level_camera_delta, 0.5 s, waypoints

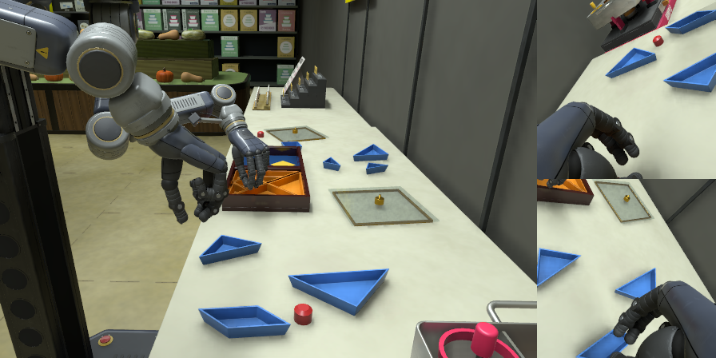R -108 249 505, -7 100 -5, 82 9 56, 14, tips 15 32 124, 23 61 126, 7 61 125, -10 40 66, -22 39 59. L -45 361 901, 10 98 -15, -61 18 77, 14, tips 15 -33 124, 23 -62 125, 6 -62 125, -10 -41 66, -22 -39 59. Base. Camera 445, 0 36 93, 100 -1 0

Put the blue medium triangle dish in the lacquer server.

R500500500500500500499t500500499i500499499m500500500r500500500l501500500 L475504307508525503500i500500500m500499500r500500500l500500500 B500500500
